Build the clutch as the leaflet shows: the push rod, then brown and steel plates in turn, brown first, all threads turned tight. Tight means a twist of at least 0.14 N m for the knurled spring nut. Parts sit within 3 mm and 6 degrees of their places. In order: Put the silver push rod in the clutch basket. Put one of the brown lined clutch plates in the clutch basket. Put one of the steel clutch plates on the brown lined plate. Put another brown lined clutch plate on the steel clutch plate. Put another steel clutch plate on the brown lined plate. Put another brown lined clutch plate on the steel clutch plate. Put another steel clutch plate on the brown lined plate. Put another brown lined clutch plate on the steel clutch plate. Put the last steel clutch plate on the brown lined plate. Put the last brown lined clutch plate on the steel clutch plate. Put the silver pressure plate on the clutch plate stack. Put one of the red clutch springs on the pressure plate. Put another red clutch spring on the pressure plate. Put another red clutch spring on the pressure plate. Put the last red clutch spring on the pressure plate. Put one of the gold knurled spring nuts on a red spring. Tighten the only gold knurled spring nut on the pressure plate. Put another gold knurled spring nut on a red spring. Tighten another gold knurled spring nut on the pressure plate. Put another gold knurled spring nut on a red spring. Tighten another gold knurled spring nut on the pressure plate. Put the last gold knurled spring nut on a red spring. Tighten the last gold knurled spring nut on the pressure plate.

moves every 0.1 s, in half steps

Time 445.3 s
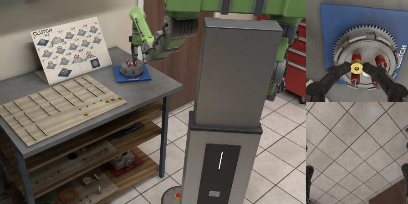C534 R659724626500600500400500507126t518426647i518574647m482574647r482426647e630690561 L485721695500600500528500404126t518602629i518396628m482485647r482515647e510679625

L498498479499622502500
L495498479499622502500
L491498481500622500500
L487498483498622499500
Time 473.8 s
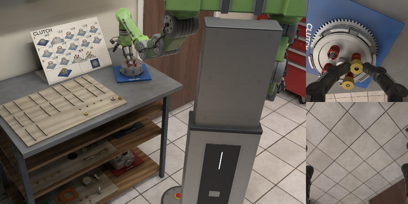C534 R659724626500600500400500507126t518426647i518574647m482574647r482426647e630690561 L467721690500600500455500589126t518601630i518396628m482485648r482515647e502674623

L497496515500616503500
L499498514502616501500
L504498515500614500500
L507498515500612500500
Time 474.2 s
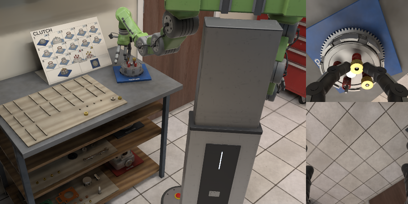C534 R659724626500600500400500507126t518426647i518574647m482574647r482426647e630690561 L466721693500600500534500594126t518601630i518396628m482485648r482515647e501671625

L509496511502602501500
L509496509502584501500
L506498502500548500500
L503496500500518500500
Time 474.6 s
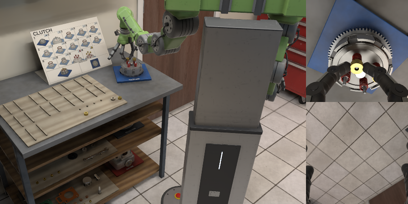C534 R659724626500600500400500507126t518426647i518574647m482574647r482426647e630690561 L468721695500600500574500567126t518601630i518396628m482485648r482515647e502669627

hold
hold
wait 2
Lm500493500r500507500
Lm500494499r500506499
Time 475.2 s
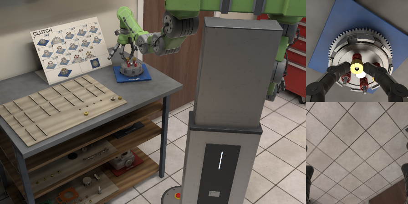C534 R659724626500600500400500507126t518426647i518574647m482574647r482426647e630690561 L468721695499600500575500566126t518601630i518396628m482483647r482517647e502669626

hold
Lm500493499r500507499
Lm500492500r500508500
hold
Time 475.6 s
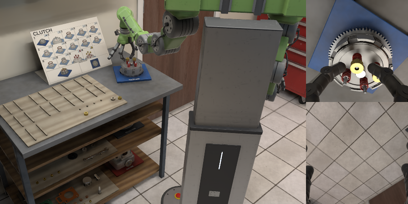C534 R659724626500600500400500507126t518426647i518574647m482574647r482426647e630690561 L468720695500600500575500566126t518601630i518396628m482475647r482525646e502669626

hold
hold
hold
L501488496500488500500
L499480494500476500500
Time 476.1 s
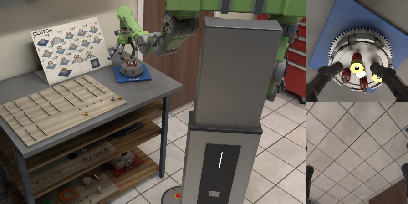C534 R659724626500600500400500507126t518426647i518574647m482574647r482426647e630690561 L468720695500600500573500568126t518601629i518396628m482472647r482528646e502668626

L498482493500462500500
L496492492500450500500
L497496488500426500500
L495498484500402500500
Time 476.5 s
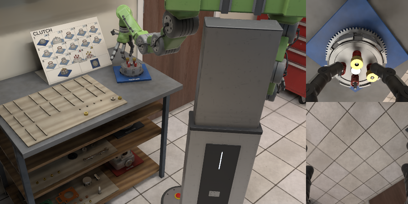C534 R659724626500600500400500507126t518426647i518574647m482574647r482426647e630690561 L467718694500600500551500586126t518601629i518396628m482472647r482528646e501669626

L499498482500388500500
L501498481502386501500
L507498480500386500500
L510500480500386500500
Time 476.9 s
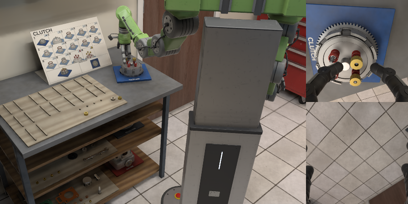C534 R659724626500600500400500507126t518426647i518574647m482574647r482426647e630690561 L467718690500600500465500594126t518601629i518396628m482472647r482528646e502673623

L512498484500386500500
L513498485500386500500
L517498490501386498500
L517498493500386500500
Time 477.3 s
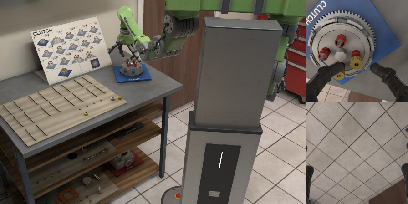C534 R659724626500600500400500507126t518426647i518574647m482574647r482426647e630690561 L468718688499600500412499548126t518601629i518396628m482472647r482528646e503676621

L518498496498386499500
L517498500500386500500
L518498503501384498500
L516498505501386498500
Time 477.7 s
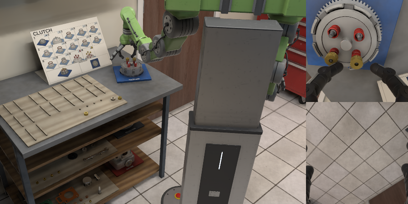C534 R659724626500600500400500507126t518426647i518574647m482574647r482426647e630690561 L472718688499600500409500459126t518601629i518396628m482472647r482528646e505678621

L514498508500386500500
L513498512500386500500
L509496514500386500500
L507498515501386498500
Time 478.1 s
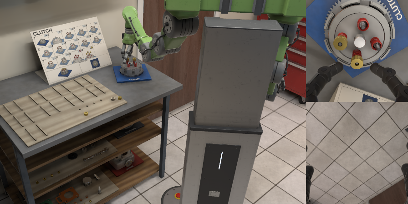C534 R659724626500600500400500507126t518426647i518574647m482574647r482426647e630690561 L475718690500600500467500406126t518601629i518396628m482472647r482528646e506677623

L502498514503384500500
L499498514502384501500
L495498514500386500500
L493496512500388500500
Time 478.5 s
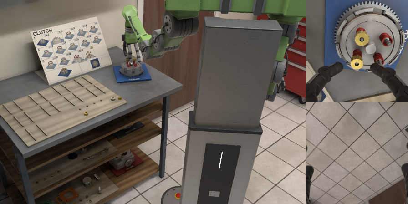C534 R659724626500600500400500507126t518426647i518574647m482574647r482426647e630690561 L475718694500600500546500411126t518601629i518396628m482472647r482528646e505675626

L491498509502398501500
L491504506502416501500
L495510504503450500500
L498512499
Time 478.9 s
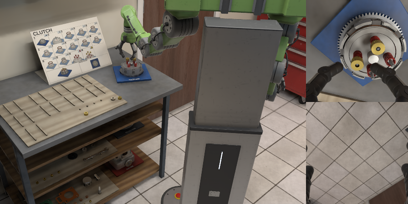C534 R659724626500600500400500507126t518426647i518574647m482574647r482426647e630690561 L473719696500600500586500450126t518601629i518396628m482472647r482528646e504673627

L501508496
hold
L501498498
L501498498
Lm500509500r500492501
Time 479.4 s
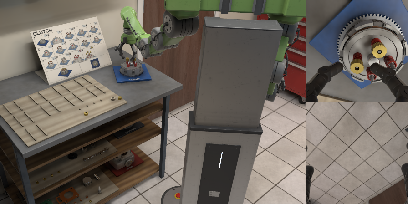C534 R659724626500600500400500507126t518426647i518574647m482574647r482426647e630690561 L473721696500600500588500452126t518601629i518396628m482472647r482528646e504673627

Lm500507501r500494502
Lm500507501r500493501
Lm500508500r500491500
Lm500508499r500491499
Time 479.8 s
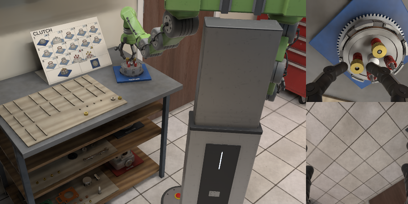C534 R659724626500600500400500507126t518426647i518574647m482574647r482426647e630690561 L473721696500600500588500452126t518601630i518396628m482480648r482520648e504674627

hold
Lr500495499
Lm500507499r500492498
Lm500509498r500489496
Lm500511497r500487495
Lm500512496r500487495
Lm500513495r500487495
hold
L502498497500504500500
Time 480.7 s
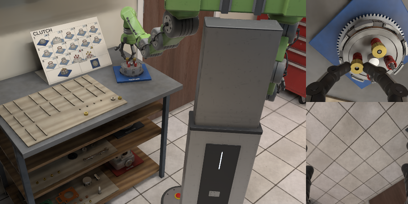C534 R659724626500600500400500507126t518426647i518574647m482574647r482426647e630690561 L473721696500600500588500452126t518601630i518396628m482485647r482516647e504674627

L506498495500530500500
L510498493500562500500
L511498488500590500500
L512498484499606502500
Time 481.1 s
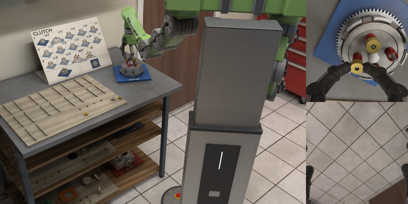C534 R659724626500600500400500507126t518426647i518574647m482574647r482426647e630690561 L474721695500600500570500429126t518601630i518396628m482485647r482516647e505675626

L509498481499614502500
L507498480498614499500
L501498481498614499500
L499498482500614500500
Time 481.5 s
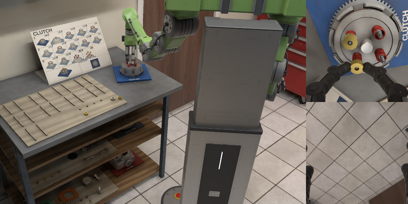C534 R659724626500600500400500507126t518426647i518574647m482574647r482426647e630690561 L475721692500600500498500400126t518601630i518396628m482485647r482515647e506677623

L494498481500614500500
L491498481499616502500
L488498486499616502500
L487498488499614502500e492502497
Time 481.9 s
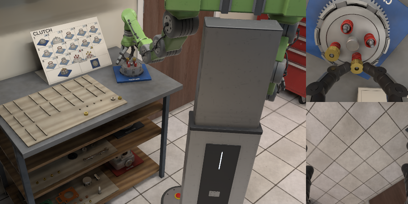C534 R659724626500600500400500507126t518426647i518574647m482574647r482426647e630690561 L473721688499600500419500441126t518601630i518396628m482485647r482515647e506679621

L484498491498614499500e492500501
L484498495500614500500e490496503
L484498498500614500500e492490504
L484498501499616502500e494488505
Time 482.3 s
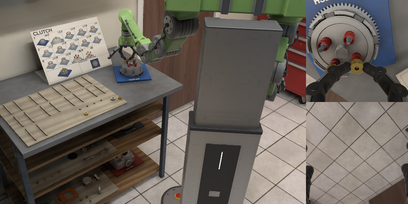C534 R659724626500600500400500507126t518426647i518574647m482574647r482426647e630690561 L470721687500600500402500518126t518601630i518396628m482485647r482515647e504678621

L485498507499616502500e491486509
L489498509500614500500e493486510
L490498510500614500500e493486510
L493498512502614501500e495488511
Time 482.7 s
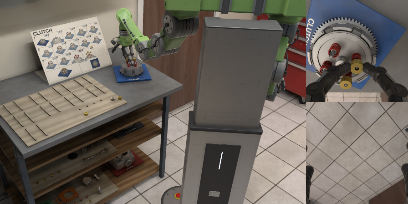C534 R659724626500600500400500507126t518426647i518574647m482574647r482426647e630690561 L467721689500600499446501584126t518601630i518396628m482485647r482515647e502675623

L497498515502614501500
L499498514500614500500
L504496515500614500500
L507498515502612501500
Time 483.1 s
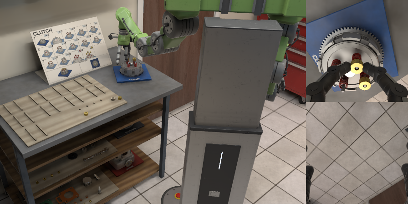C534 R659724626500600500400500507126t518426647i518574647m482574647r482426647e630690561 L466721693500600499524501597126t518601630i518396628m482485647r482515647e501671626

L509498511502602501500
L509498509500584500500
L506498505500550500500
hold
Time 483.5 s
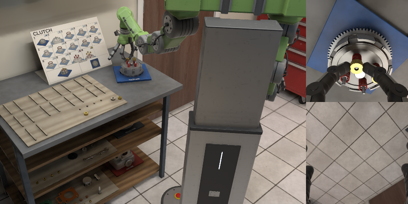C534 R659724626500600500400500507126t518426647i518574647m482574647r482426647e630690561 L468721695500600499574501567126t518601630i518396628m482485647r482515647e502670627

hold
hold
Lm500493500r500507500
Lm500494499r500506499
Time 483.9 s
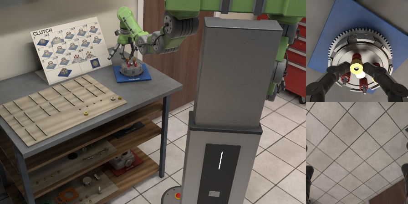C534 R659724626500600500400500507126t518426647i518574647m482574647r482426647e630690561 L468721695499600500575501567126t518601630i518396628m482484647r482515647e502670627

Lm500494499
Lm500493499r500508499
Lm500492500r500508500
hold
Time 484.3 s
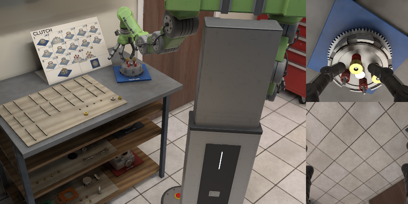C534 R659724626500600500400500507126t518426647i518574647m482574647r482426647e630690561 L468721695499600500574501567126t518601630i518396628m482475646r482525646e502670627

hold
hold
hold
L501488496500490500500
L499478494500476500500
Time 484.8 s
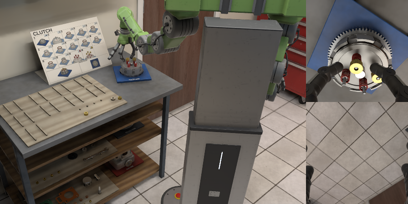C534 R659724626500600500400500507126t518426647i518574647m482574647r482426647e630690561 L468720695499600500573501568126t518601629i518396628m482472647r482527646e502670627

L498482493500462500500
L497492490500450500500
L495496486500426500500
L495498484500402500500
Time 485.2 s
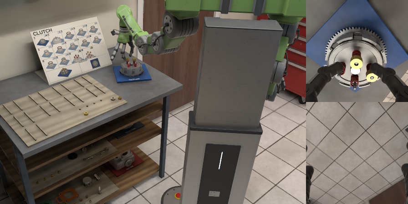C534 R659724626500600500400500507126t518426647i518574647m482574647r482426647e630690561 L467718694500600500543500590126t518601629i518396628m482472647r482527646e501670626

L499498482500388500500
L502498480500386500500
L506496482502386501500
L509498481500386500500
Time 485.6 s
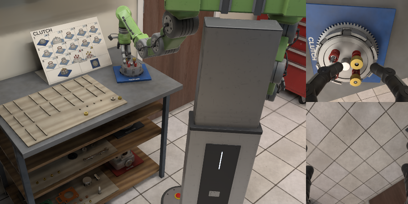C534 R659724626500600500400500507126t518426647i518574647m482574647r482426647e630690561 L467718690500600500465500594126t518601629i518396628m482472647r482527646e502674624

L512498484500386500500
L515498486500386500500
L517500490500386500500
L517498493500386500500
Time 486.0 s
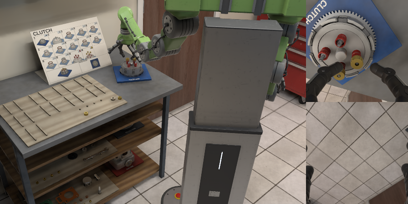C534 R659724626500600500400500507126t518426647i518574647m482574647r482426647e630690561 L469718688499600500408499539126t518601629i518396628m482472647r482527646e503677621

L518498496500386500500
L518498499500386500500
L518498503501386498500
L516498505501386498500
